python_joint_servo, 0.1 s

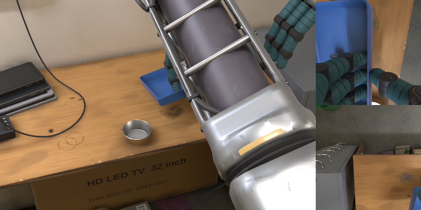R joints 9 43 0 82 -25 55 -85, 773 -344 307, 0 0 -100, 0 100 0, 202, tips 0 -119 232, 37 116 235, 0 116 235, -37 116 235. L joints -3 70 13 69 -44 38 44, 885 -39 151, 21 -13 -97, -97 -12 -19, 0, tips 0 16 231, 37 -10 234, 0 -10 234, -37 -10 234. Torso joints 221. Camera -50 408 957, 71 -26 -65, -33 -94 3
right.servo_j([0.161, 0.754, 0.006, 1.424, -0.434, 0.952, -1.476])
right.gripper.move(0.202)
right.move_thumb(0.000, -0.119, 0.232)
right.move_index(0.037, 0.116, 0.235)
right.move_middle(0.000, 0.116, 0.235)
right.move_ring(-0.037, 0.116, 0.235)
left.servo_j([-0.049, 1.218, 0.230, 1.206, -0.763, 0.671, 0.774])
left.gripper.move(0.000)
left.move_thumb(0.000, 0.016, 0.231)
left.move_index(0.037, -0.010, 0.234)
left.move_middle(0.000, -0.010, 0.234)
left.move_ring(-0.037, -0.010, 0.234)
torso.move(0.221)

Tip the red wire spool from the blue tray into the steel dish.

right.servo_j([0.161, 0.753, 0.006, 1.424, -0.434, 0.951, -1.475])
left.servo_j([0.082, 1.173, 0.344, 1.248, -0.659, 0.688, 0.696])
left.move_thumb(0.000, -0.002, 0.222)
left.move_index(0.037, 0.000, 0.230)
left.move_middle(0.000, 0.000, 0.230)
left.move_ring(-0.037, 0.000, 0.230)
